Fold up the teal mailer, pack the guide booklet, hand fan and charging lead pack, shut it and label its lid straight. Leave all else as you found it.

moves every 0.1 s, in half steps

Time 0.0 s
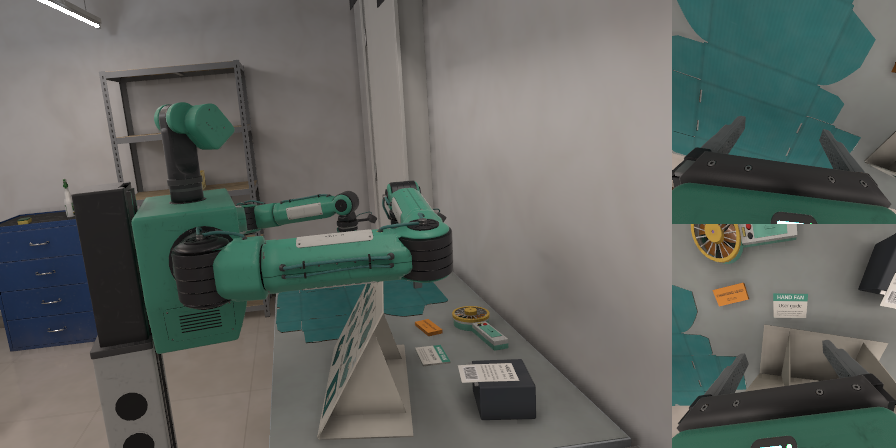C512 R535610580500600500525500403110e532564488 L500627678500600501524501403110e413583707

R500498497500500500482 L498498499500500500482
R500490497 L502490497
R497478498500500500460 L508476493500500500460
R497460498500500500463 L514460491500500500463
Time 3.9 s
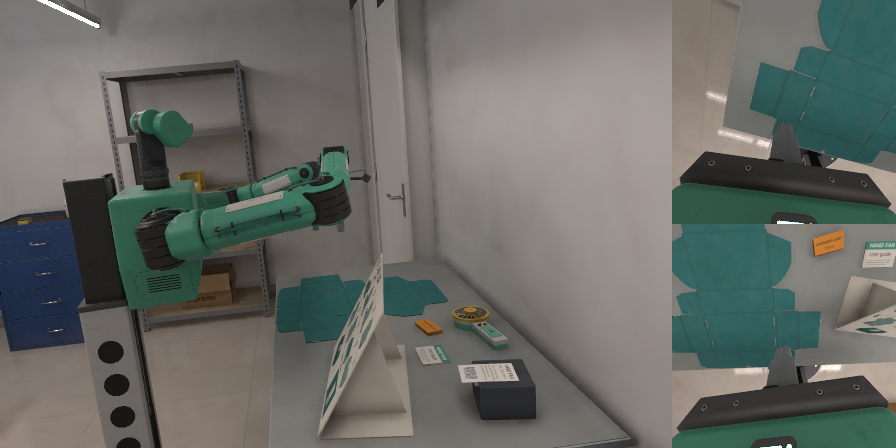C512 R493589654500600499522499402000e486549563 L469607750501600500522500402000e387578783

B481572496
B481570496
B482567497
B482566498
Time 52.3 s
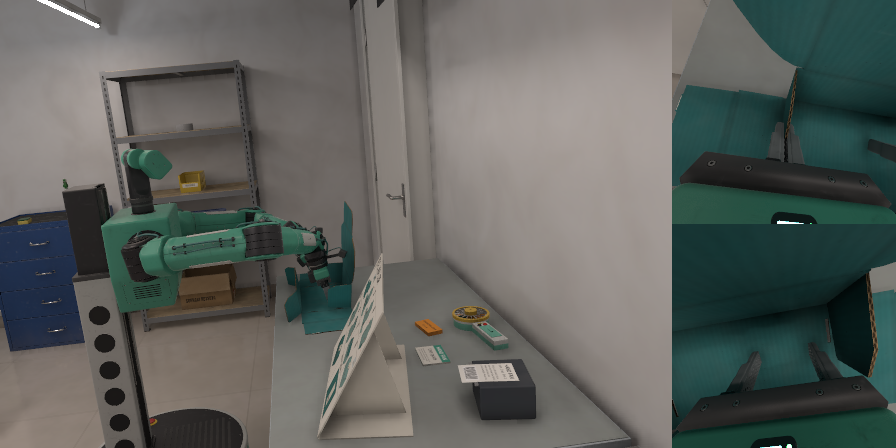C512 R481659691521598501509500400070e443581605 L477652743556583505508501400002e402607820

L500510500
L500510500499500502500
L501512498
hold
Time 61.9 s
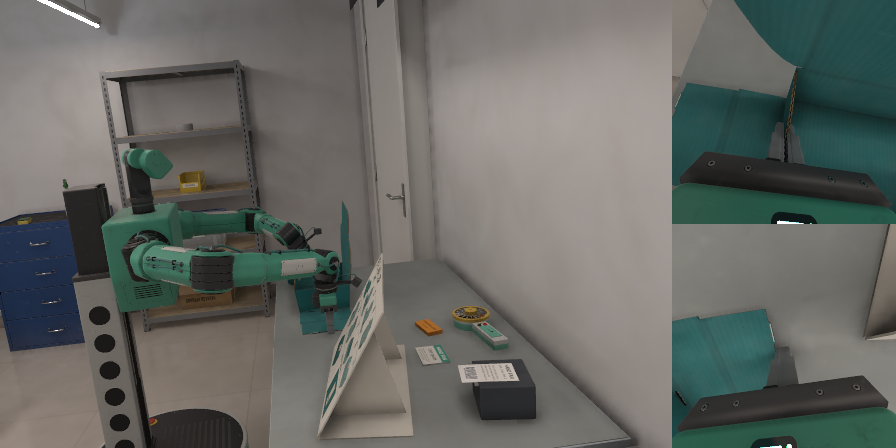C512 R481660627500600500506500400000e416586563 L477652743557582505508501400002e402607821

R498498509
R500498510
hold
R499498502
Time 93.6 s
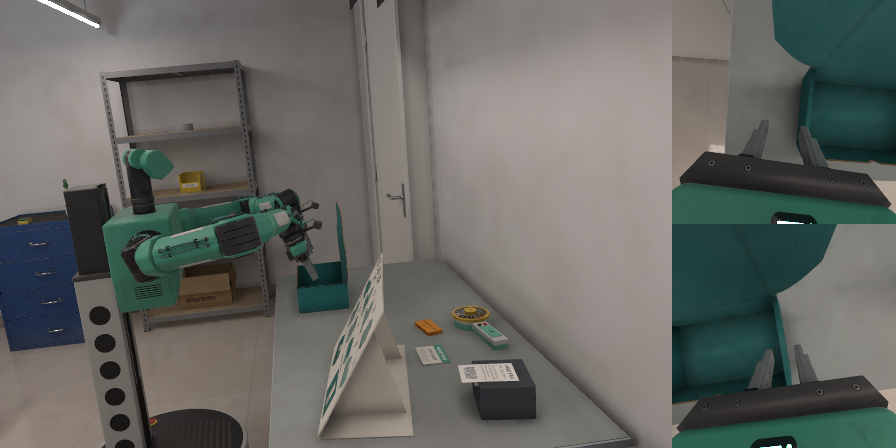C512 R471631673538593501506498400030e430570583 L464629754533594503498503400044e396595829

L478488609502524514508e436490562
L481492608503522512500
R498500499 L481492608503522512508
L478492609503524512500
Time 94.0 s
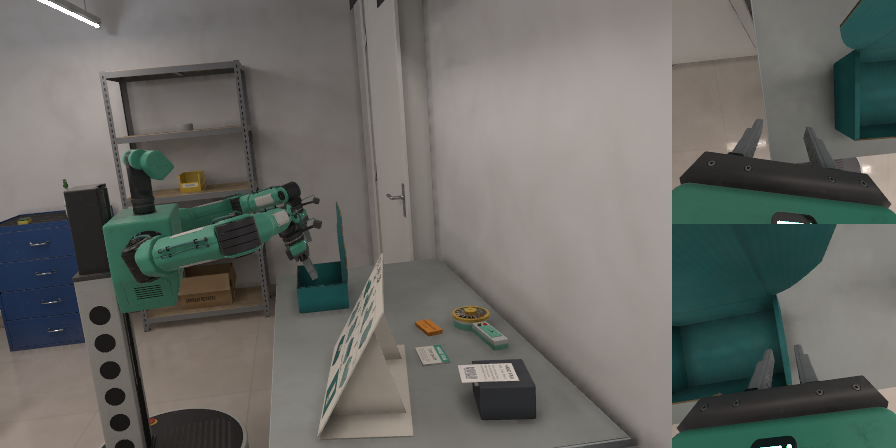C512 R470630673538593500506498400030e430570583 L460627780523597499479504402060e382593841

L480490610505524514508
L480490610505522514500
L481490608503522512508e455492526
Re502496501 L480490610503522512500e458490523
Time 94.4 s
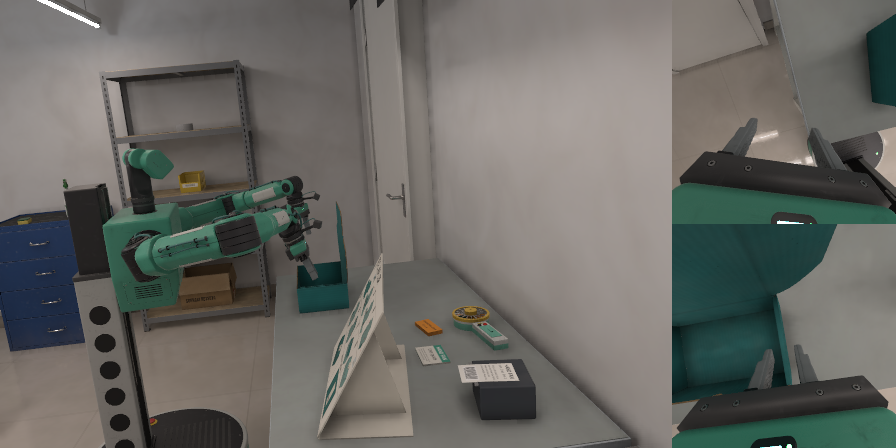C512 R471630673538593500506498400030e430570583 L455625804513599498462503407076e371593848

L480490610505524514508e468490516
L480492610505524514500e473496512
L482490597504520511504e481494508
R498500499 L485492574504516508500e485498506
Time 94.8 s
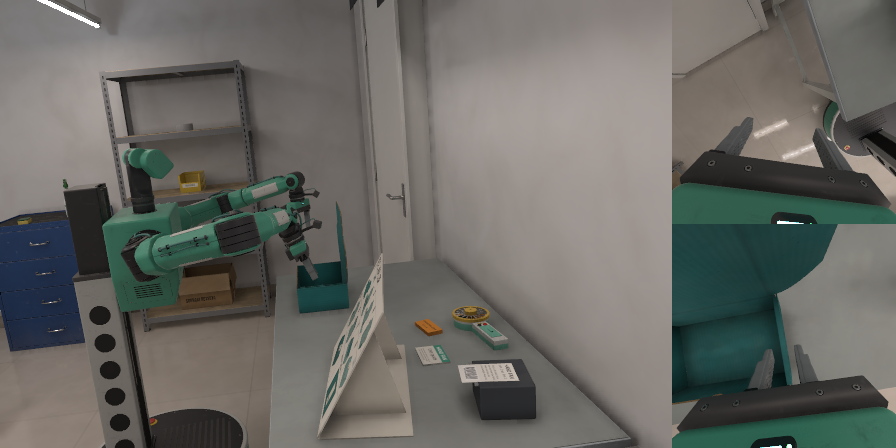C512 R470631674538593500506498400030e430569583 L451623826504600499448501415088e363591851

Re503508502 L491494546504510505500e496496502
hold
hold
L500496497500500500500
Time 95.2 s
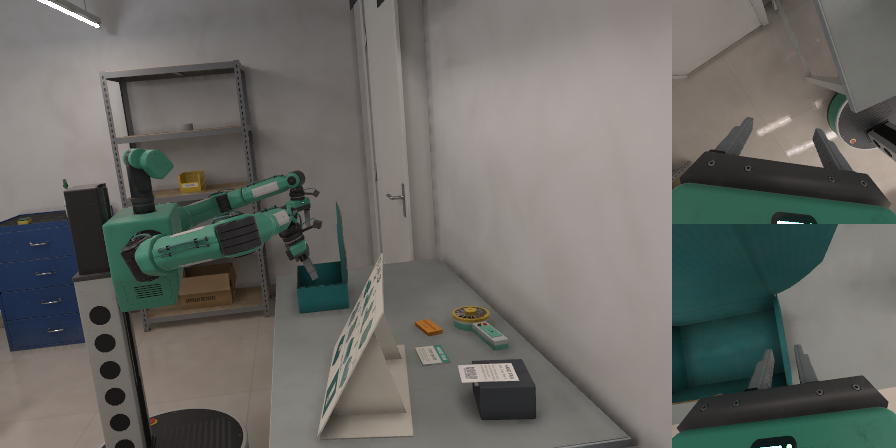C512 R470631673537593500506498400030e430570583 L451623830502600500445501416088e362590852

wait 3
L497498498
R500498497
hold
L497498498
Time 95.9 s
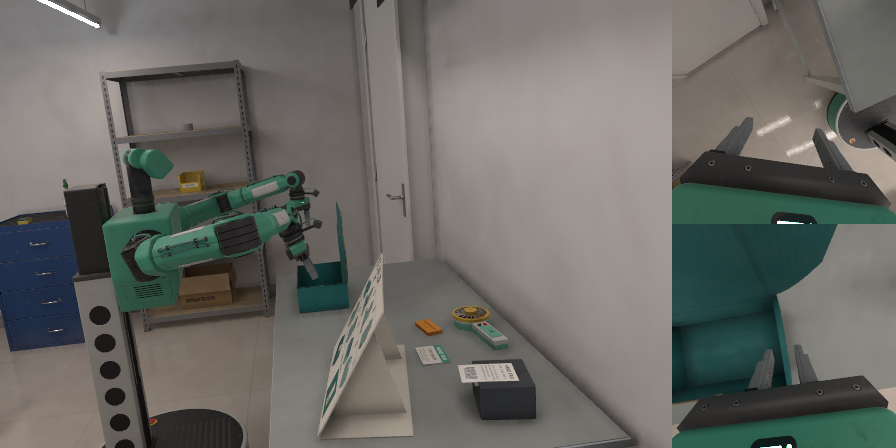C512 R471630673538593500506498400030e430570583 L451623830502600500445501416088e362590852

hold
hold
L498496499
R498492499 L498490499
R498480499e502484501 L498480499e504484498
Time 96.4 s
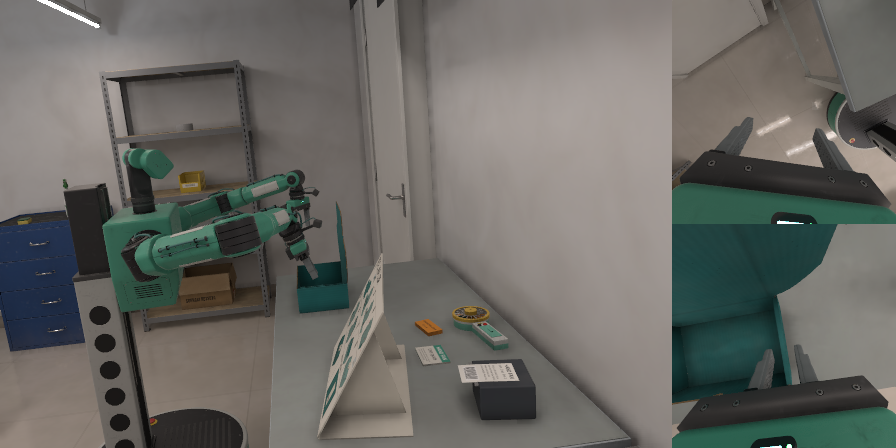C512 R471630673537593500506498400030e430570583 L450622830502600499445501416088e362590852

R498468499e502468501 L497468498e504468498
R498456499e502458501 L497454498e504458498
R497448498e500456503 L497446498e507456498
R498450499e500458503 L498448499e507456498
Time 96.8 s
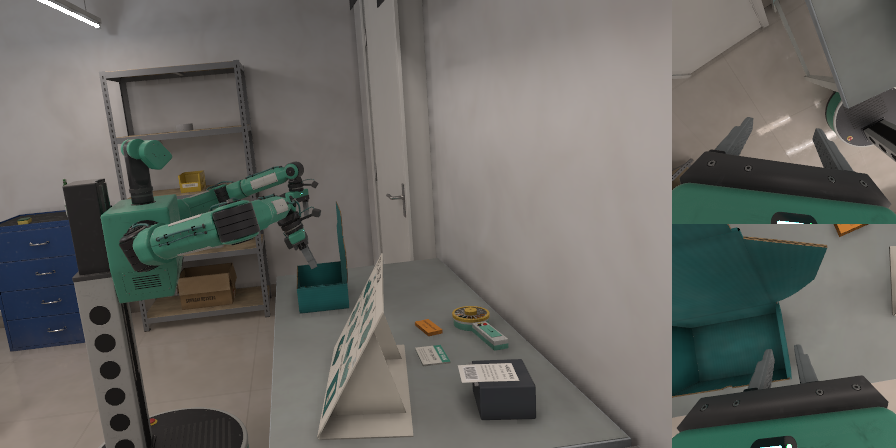C512 R471620673538593500506498400030e429562583 L450612830502600499445501416088e362582852

R498460499e503464502 L498460499e505462496
R498460499e503462502 L498460499e504462498
R498454499e502458501 L498454499e504458498
R498458499e502460501 L498456499e504458498
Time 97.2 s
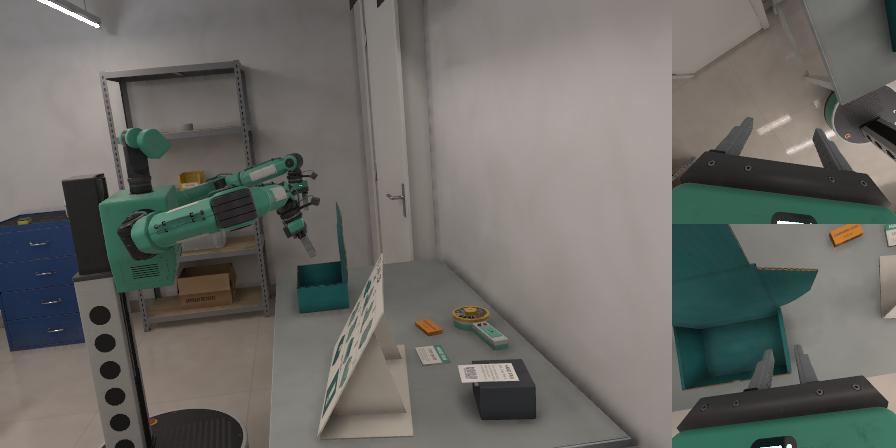C512 R471611673538593500506498400030e429553583 L450603830502600499445501416088e362573852

R497460498e503462502 L498458499e504462498
R498456499e503458502 L498454499e504458498
R498450499e502454501 L498452499e504454498
R498452499e500456503 L497452498e506454499
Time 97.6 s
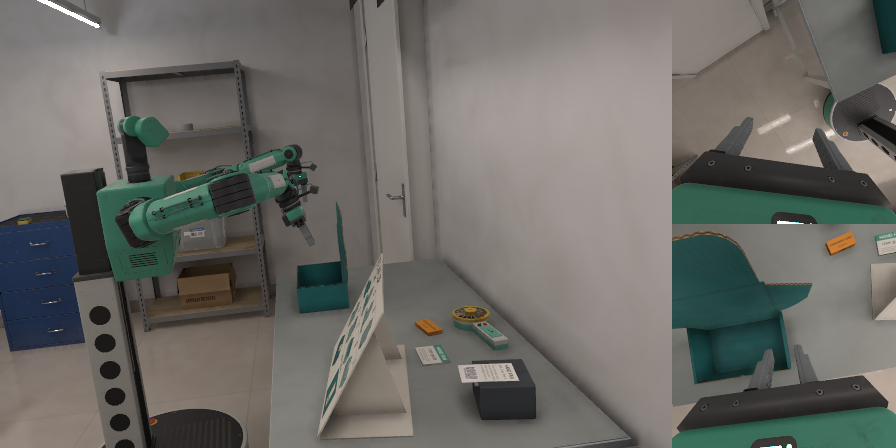C512 R471601673538593500506498400030e430543583 L450594830502600499445501416088e362564852

R497460498e502464501 L497460498e504462498
R498462499e503464502 L498462499e504464498
R500458497e503460502 L500458497e507460498
R498462499e503458502 L500460497e504458498
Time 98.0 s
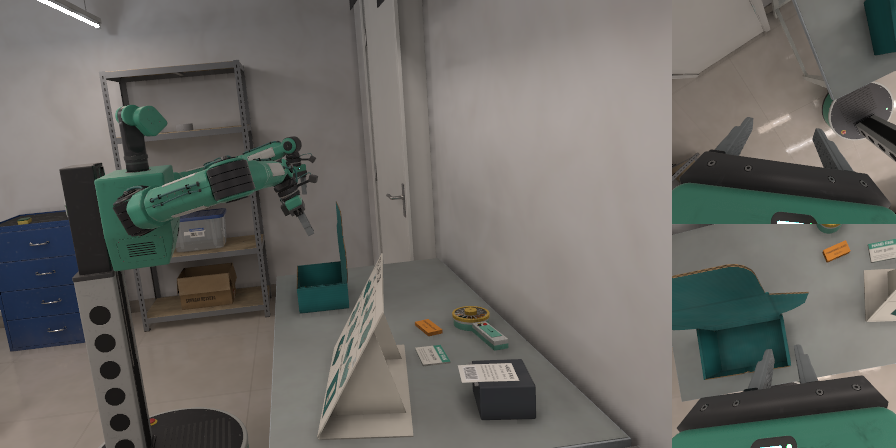C512 R471593673538593500506498400030e429535583 L451585830502600499445501416088e362555852

R497472498e503466502 L497470498e503464500
R498486499
L498494499
hold
